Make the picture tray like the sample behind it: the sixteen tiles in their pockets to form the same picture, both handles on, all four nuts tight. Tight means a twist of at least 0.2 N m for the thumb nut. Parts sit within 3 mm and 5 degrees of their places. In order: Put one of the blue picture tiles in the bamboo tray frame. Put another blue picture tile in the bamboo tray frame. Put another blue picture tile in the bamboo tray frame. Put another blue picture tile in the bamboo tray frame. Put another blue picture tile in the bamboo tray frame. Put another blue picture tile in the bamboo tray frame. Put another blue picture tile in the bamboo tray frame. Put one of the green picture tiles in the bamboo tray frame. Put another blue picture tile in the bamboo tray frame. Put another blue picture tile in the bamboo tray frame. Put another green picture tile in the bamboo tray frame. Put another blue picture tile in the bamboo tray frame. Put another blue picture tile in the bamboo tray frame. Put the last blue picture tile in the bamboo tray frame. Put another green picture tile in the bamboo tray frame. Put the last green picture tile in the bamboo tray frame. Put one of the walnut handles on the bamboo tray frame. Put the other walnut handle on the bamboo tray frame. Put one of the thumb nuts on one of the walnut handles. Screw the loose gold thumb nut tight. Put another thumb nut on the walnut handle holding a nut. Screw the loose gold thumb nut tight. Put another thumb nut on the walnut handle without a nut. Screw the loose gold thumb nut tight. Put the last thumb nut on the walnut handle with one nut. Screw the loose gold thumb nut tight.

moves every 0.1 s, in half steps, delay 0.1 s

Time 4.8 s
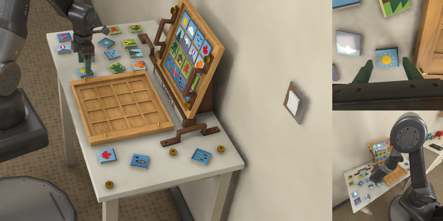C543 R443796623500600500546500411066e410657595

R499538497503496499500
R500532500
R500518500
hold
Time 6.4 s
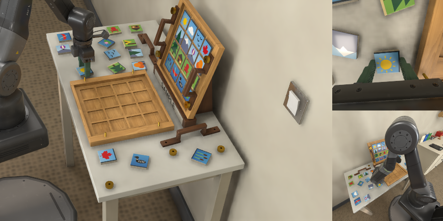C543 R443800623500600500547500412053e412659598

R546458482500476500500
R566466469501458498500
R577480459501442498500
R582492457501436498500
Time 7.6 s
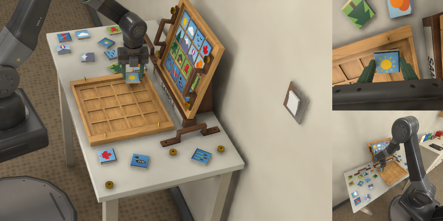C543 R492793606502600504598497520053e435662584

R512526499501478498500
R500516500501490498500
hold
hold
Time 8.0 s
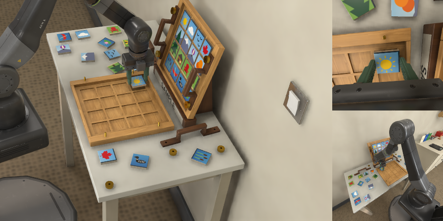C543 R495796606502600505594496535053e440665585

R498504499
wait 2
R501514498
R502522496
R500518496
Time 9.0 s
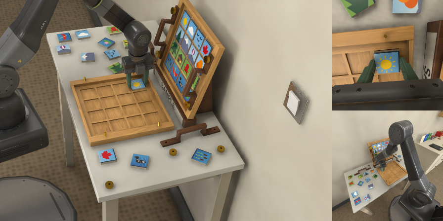C543 R495799605502600506594496535053e441667585

R497506496494500504500
R499508497494500504500
R500508500495500502514
R500506500496500500508
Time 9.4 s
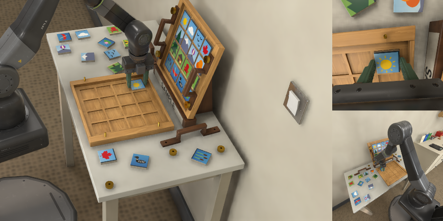C543 R495800605501600502594499535053e442667586

hold
hold
hold
hold
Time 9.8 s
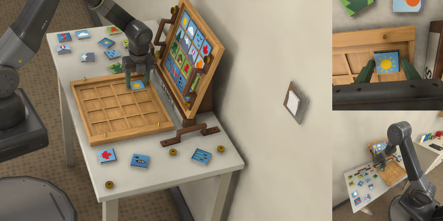C543 R495800605501600501594499535061e442668587

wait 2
R499488497
R497472492500502500505
R492458470500508500500
R487454443500518500500
R483464419500532500500
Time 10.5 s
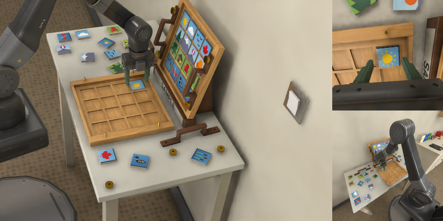C543 R494794602500600501595499532066e439664583

R480480406499542502500
R478492401499548502500
R477500399500550500500
R477504399500550500500
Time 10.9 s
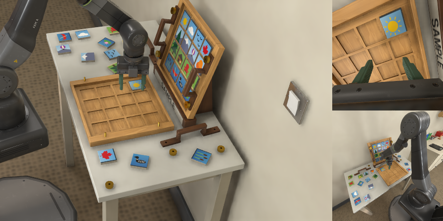C543 R491788583500600501600500502066e434657571

R479504399498548499500
R478504401497548501500
R476504400499550502500
R477504399500550500500
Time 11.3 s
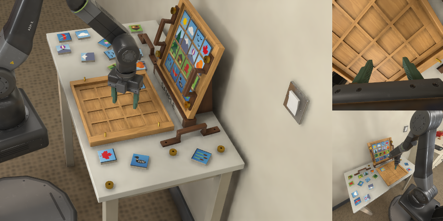C543 R486788560500600501594500465066e433654560

R477504399498548499500
R478504401497548501500
R478504401499550502500
R479504399499550502500
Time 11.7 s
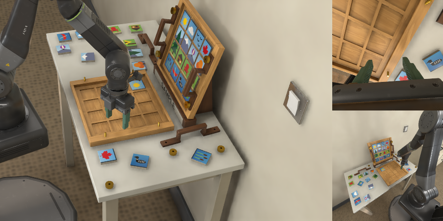C543 R481788538500600501574500432066e432652549

R480506402497548501500
R484524422497546501500
R488544446498542499500
R493546472498530499500
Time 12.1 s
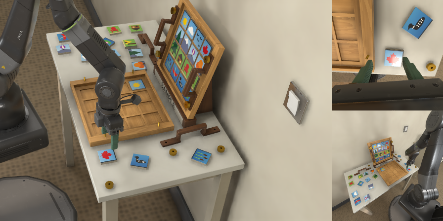C543 R477790517500600501543501410066e433653539

R497536492497516501500
R500520500
R500508500500502500500
hold
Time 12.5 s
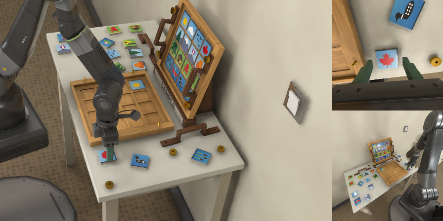C543 R476797513500600500529500404066e439657536

hold
R499504502
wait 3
R498520499500498500500
R498534499500496500500
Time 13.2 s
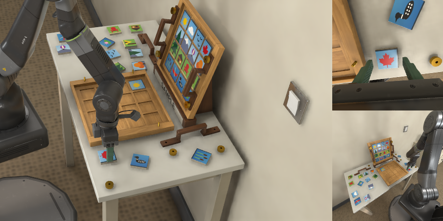C543 R476797513500600500529500404066e439657536

R498530499500496500500
R497516501
R499508502
hold
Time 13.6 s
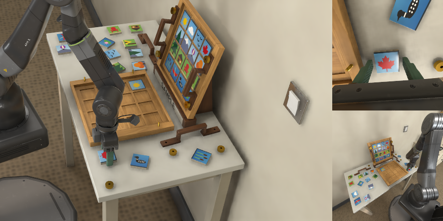C543 R476802513500600500531500405066e444660535

R500504500
R498504499500500500477
hold
hold
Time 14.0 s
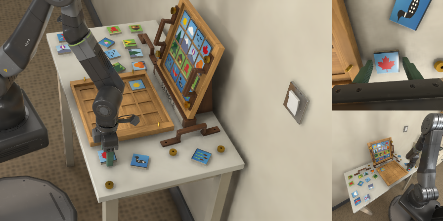C543 R476802513500600500531500405065e444660535

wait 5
R499504502
hold
hold
hold
R499488502
R502468505
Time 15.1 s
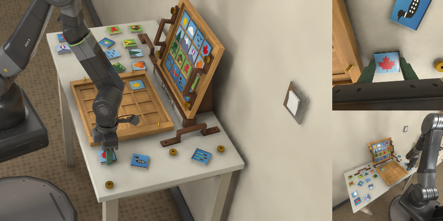C543 R475802513499600500531500405053e444660535

R515448520
R530440539
R543450558499498497500
R555466575
